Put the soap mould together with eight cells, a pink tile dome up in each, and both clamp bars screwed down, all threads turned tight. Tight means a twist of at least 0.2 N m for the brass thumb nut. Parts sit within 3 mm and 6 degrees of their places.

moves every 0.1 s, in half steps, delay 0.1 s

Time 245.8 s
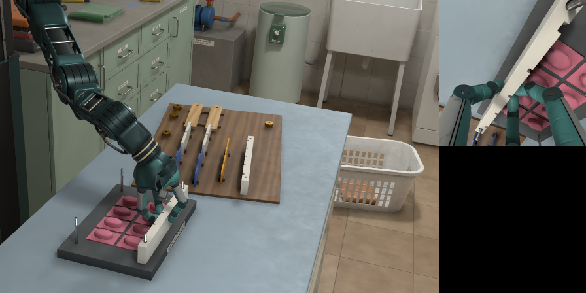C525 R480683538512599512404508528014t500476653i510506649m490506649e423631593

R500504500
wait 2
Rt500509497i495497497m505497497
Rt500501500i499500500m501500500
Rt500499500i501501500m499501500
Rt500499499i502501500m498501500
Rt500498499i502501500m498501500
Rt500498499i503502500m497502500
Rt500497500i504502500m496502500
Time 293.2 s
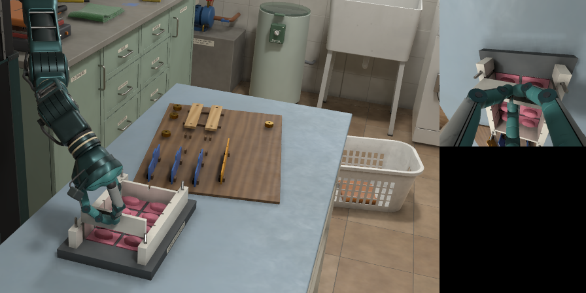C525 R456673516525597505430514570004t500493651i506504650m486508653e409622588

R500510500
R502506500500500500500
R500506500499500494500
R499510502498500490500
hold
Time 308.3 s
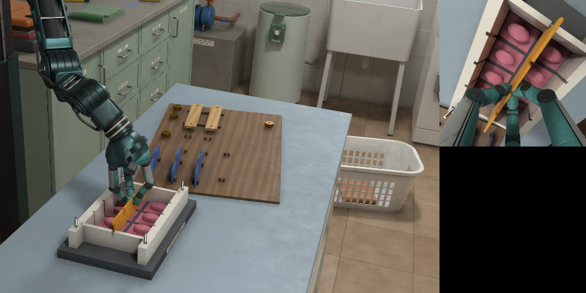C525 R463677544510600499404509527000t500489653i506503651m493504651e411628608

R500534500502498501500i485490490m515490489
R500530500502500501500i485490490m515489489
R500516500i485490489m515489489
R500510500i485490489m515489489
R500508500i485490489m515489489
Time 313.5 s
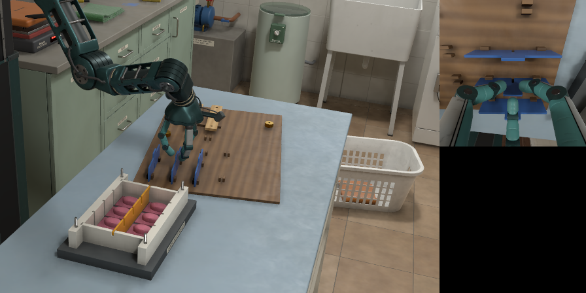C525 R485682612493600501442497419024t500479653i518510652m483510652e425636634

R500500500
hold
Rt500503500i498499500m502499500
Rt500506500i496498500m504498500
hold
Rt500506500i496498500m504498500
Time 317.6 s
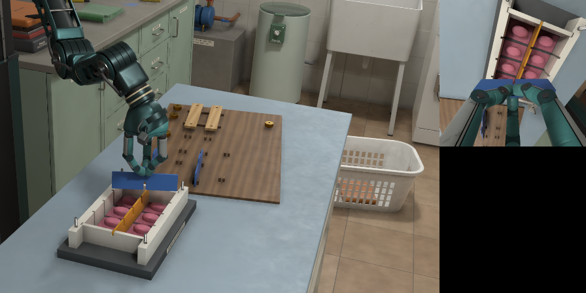C525 R467659540503600503417501556001t500494652i506504652m489506652e419618603

R454536431498544499500
R470542456498528500500
R487532483
R497512497498504500500
hold
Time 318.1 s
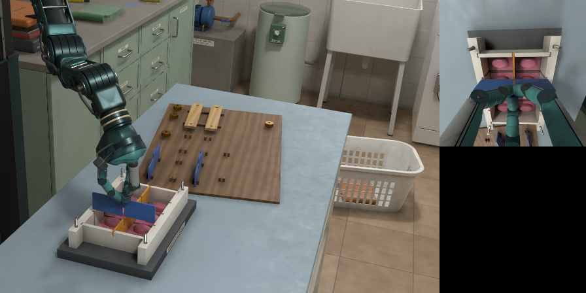C525 R460667529504600502432501574001t500494652i506504652m489506652e416616599

hold
hold
hold
R502500500501500504500
R502502500502500508500
R502506500
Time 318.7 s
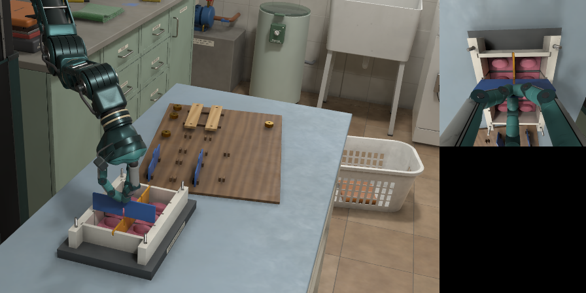C525 R460667529503600502432501574001t500494652i506504652m489506652e416616599

R500512500501500504500t500515492m515491491
R502510500
R502506500500500500500t500514492
R500506500499500494500
R496510501498500490500
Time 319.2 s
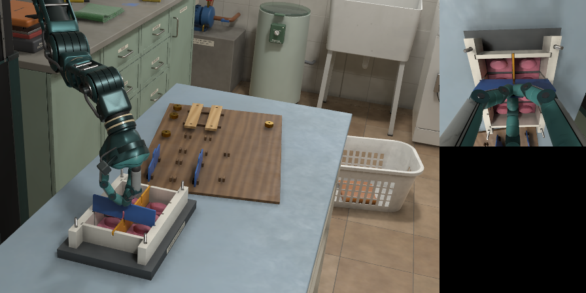C525 R461669529500600503432498574001t500494652i507504652m489506652e417614599

hold
hold
hold
hold
R498512500
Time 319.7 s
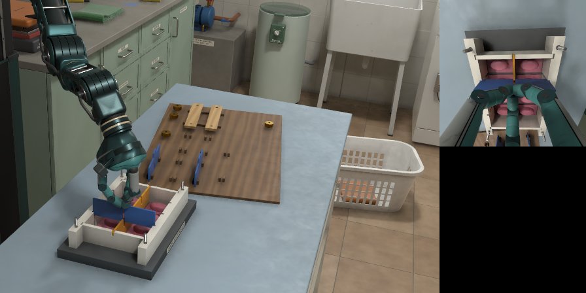C525 R460670529504600502432501574001t500494652i507504652m489506652e416616600

R498526500
R498536500
R500534500
R500524502
R500514502
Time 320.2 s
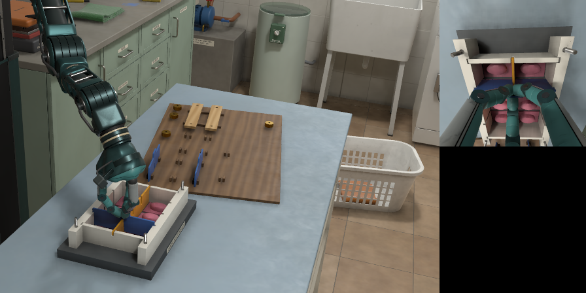C525 R460677529504600502432501574001t500494652i507504652m489506652e416616600

R500508502
R500506500
R500504500
hold
hold
Rt500507496i492496495m508495496
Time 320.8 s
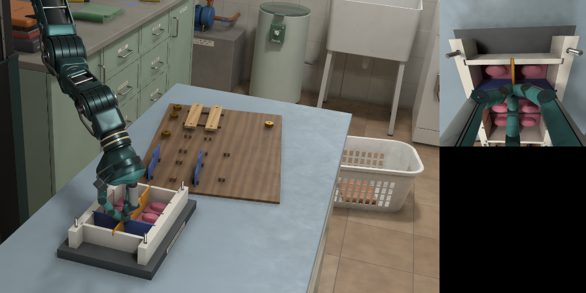C525 R460678529504600502432502574001t500494652i507504652m489506652e416616600

Rt500499500i499500500m501500500
Ri501500500m499500500
Rt500499500i501501500m498501500
Rt500499500i502501500m498501500
Rt500498500i502501500m498501500
Rt500490499i506503500m494504500
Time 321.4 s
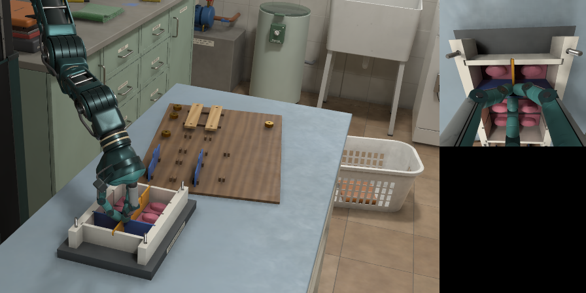C525 R460678529504600502432502574005t500492653i508505652m488507652e416616600

Rt500489499i506503500m493504500
Rt500492499m492505500
Rt500498500m493504501
R500494500t500502500
R500478500m497502502
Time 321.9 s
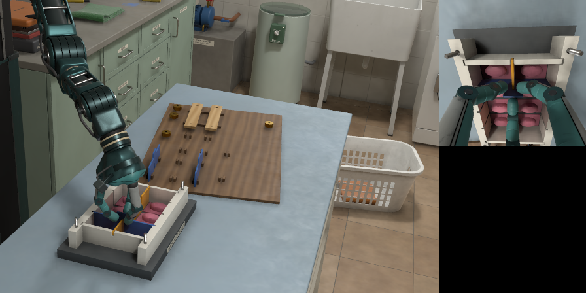C525 R460679529504600502432501574022t500482652i515508652m481511651e416617600

R500466500m501499501
R500462500m505497500
R500472500m506496499
Rm506497499
R500496500m503498500
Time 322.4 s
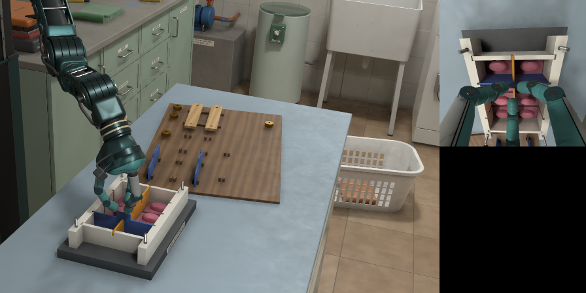C525 R460671529504600502432502574019t500484652i515508652m483510652e416617600

hold
hold
R508486515498484500500t500496500i503502500m497502500
R514476532498466500500
R521476552499444502500
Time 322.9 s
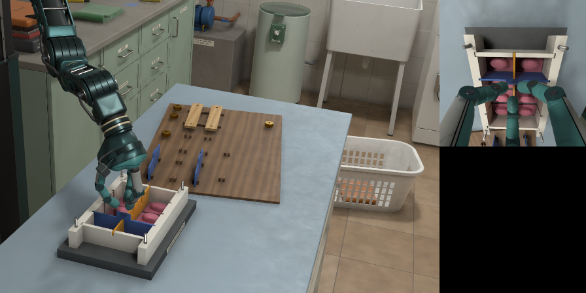C525 R461670531504600501427502569020t500482652i516509652m484509652e416617600

R522484565501430504500
R524492570501422504500
R524496570501420504500
R520502573503420503500
R518504572505422503500
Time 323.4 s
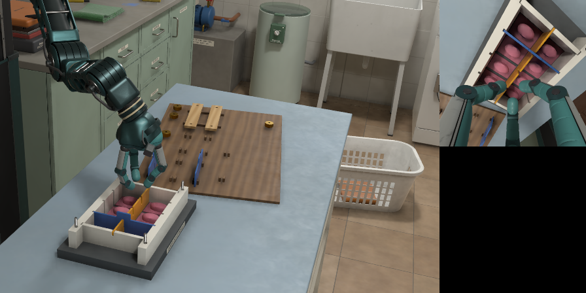C525 R467667550499600502400499505025t500480652i518510652m482510652e417622605

R516508572505422503500
R513514569503424503500
R510528555503438503500
R505536538505460503500
R502526518504480501500
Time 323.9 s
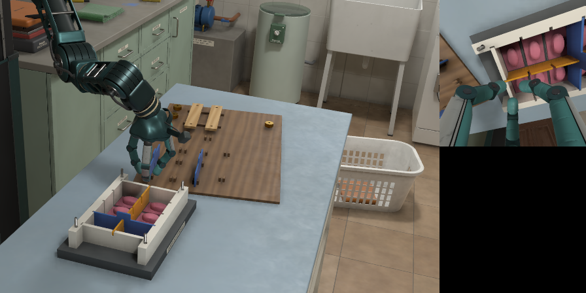C525 R470672565495600502414497449025t500480652i518510652m482510652e420623608

hold
R500500500
hold
B500500501
B500500509
B500500524
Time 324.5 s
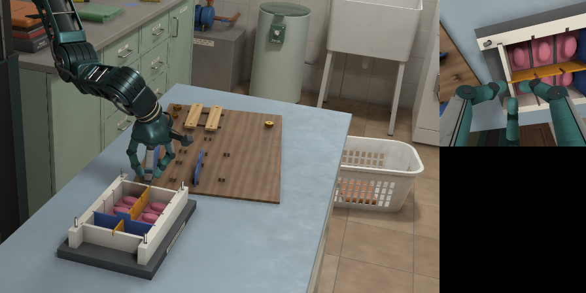C525 R470673566495600503416497447025t500480652i518510652m482510652e421623608

B500500542
R503500503 B500500556
B500500566
B500500571
B500500572
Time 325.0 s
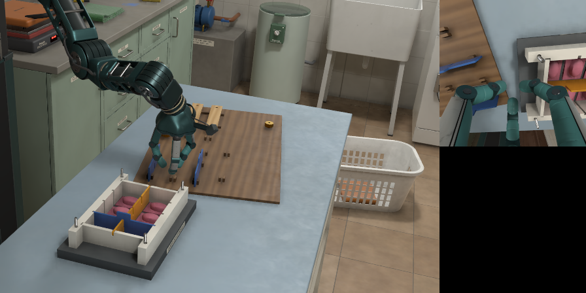C525 R487673586495600502426498433025t500480652i518510652m482510652e432623621

B500500566
B500500556
B500500542
B500500526
R498500498
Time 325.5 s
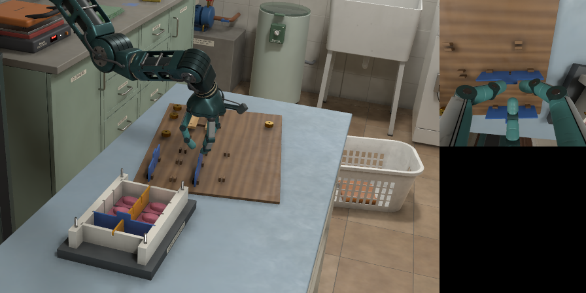C525 R500673612494600501441497419025t500480652i518510652m482510652e439623634

R499500496
R499500496500500500500
hold
hold
hold
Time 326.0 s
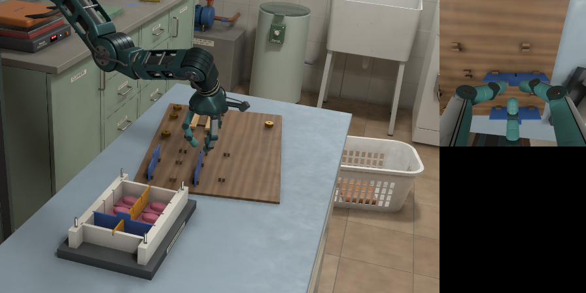C525 R501673613494600501442497419025t500480652i518510652m482510652e439623634

R499518494
R496536487
R495542489
R499536496
R500524500
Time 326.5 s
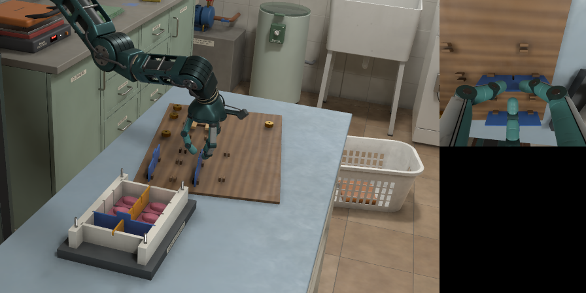C525 R500680611494600501442497419025t500480652i518510652m482510652e438623633

hold
hold
hold
Rt500502500i498499500m502499500
Rt500504500i496498500m504498500
hold
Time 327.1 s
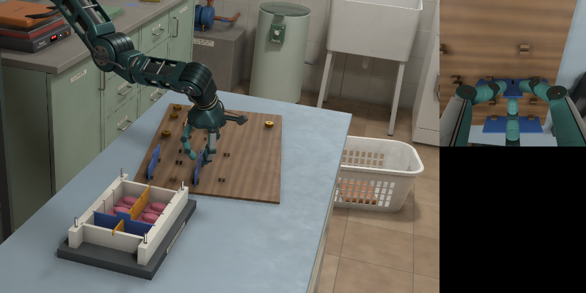C525 R500682611494600501442497419023t500481652i517510652m483510652e438623633

Rt500504500i496498500m504498500
Rt500504501i496498500m504497500
Ri496498500m504498500
Rt500504500i496498500m504497500
Rt500506500i496497500m505497500
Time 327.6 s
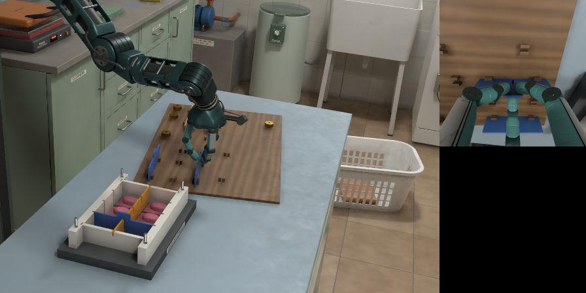C525 R500682611494600501442497419010t500486653i512507652m488507653e438623633

Ri495497500m502499500
Rt500506500i499500500m500500499
Rt500502499i498499499m504498498
Rt500505497i494497496m509495496
Rt500507495i490494494m513492493
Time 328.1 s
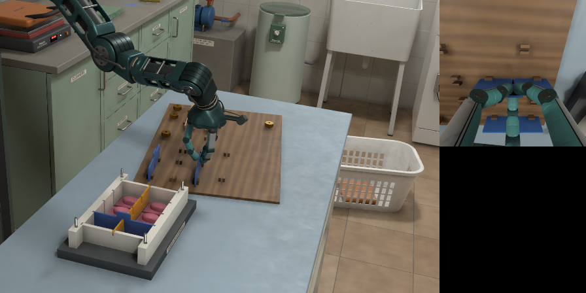C525 R500682611494600501442497419005t500491653i509505653m488507653e438623633

hold
R500498500t500507496
R500486500
R500472500
R500456500
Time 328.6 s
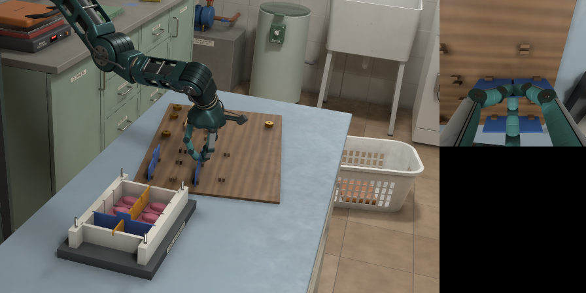C525 R500681611494600501442497419002t500492652i507504652m490506653e438623633

R500446500
R500460500
hold
hold
R502500500
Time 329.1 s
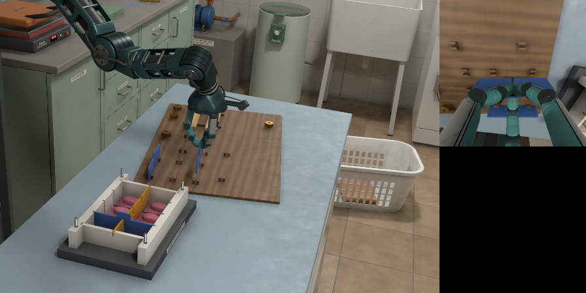C525 R500672611494600501442497419002t500492652i507504652m490506653e439622633

R502494498500502502500t500508496i490494494m514492492
R499474492500508500500t500511494i486492491m518490489
R495450477500516500500t500512493i485492490m519489488
R486440443500538500500
R476444412500558500500
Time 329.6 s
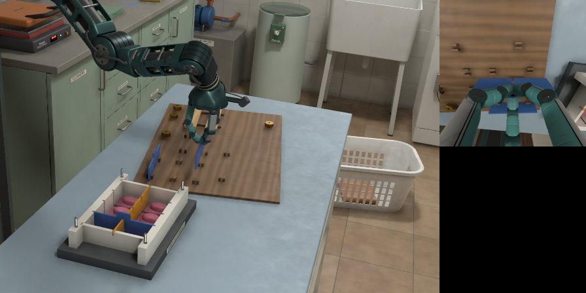C525 R500665608494600501435497424001t500493652i506504651m490506653e439620630

R467460392500572500500
R462474387498576500500
R455486389498578500500
R451492392498578502500
R445498391500578502500
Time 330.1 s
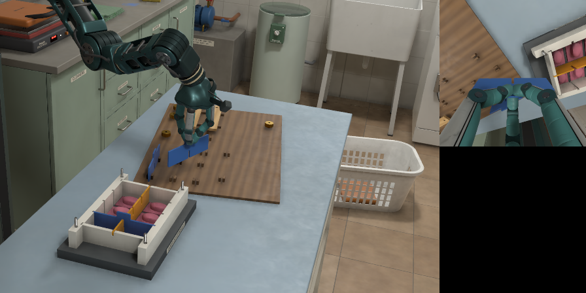C525 R490657580496600505402497479001t500493651i506504651m490506653e431618619

R441502392500576502500
R436504396498574502500
R431508401498574502500
R427516407498572502500
R428526413498568502500
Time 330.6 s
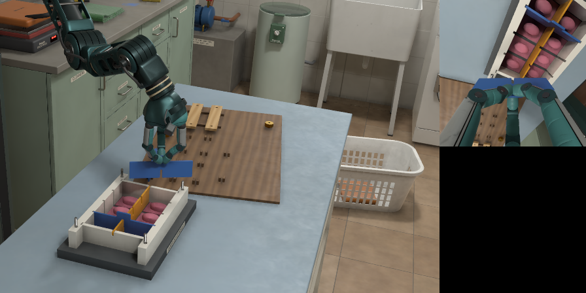C525 R476658556498600507408495539001t500493651i506504651m490506653e425616612

R445536435498552502500
R464544458500532502500
R484532484500514502500
R495512495498504500500
hold
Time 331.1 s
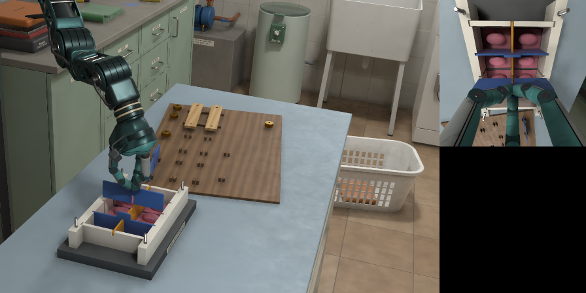C525 R463666541500600508431494572001t500493651i506504651m490506653e419614607

R500500502
hold
hold
R498500502499502494500
R496502501500502488500
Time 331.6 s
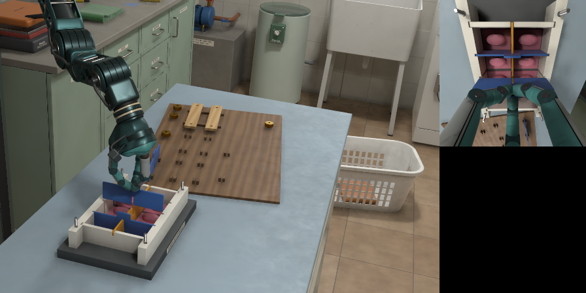C525 R463667541500600507431495572001t500493651i506504651m490506653e419614607

R496508501
R496510499
R498510502
R498508502
R502508500501500504500
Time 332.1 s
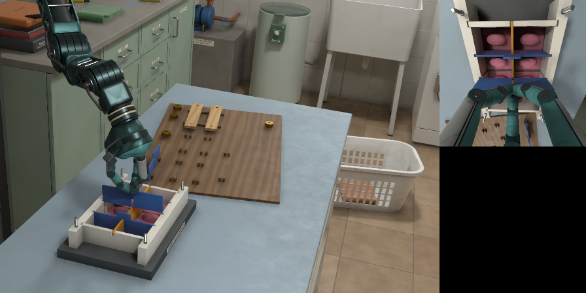C525 R463669541505600507431499572001t500493651i506504651m490506653e417618609

R504508499501500508500
R504504499501500506500
hold
hold
hold
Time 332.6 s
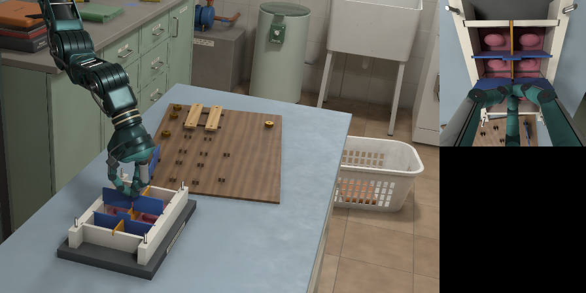C525 R463670541502600508431495572001t500493651i506504651m490506653e418615607

R500512500
R502526500
R502534500
R500534500
R500526502
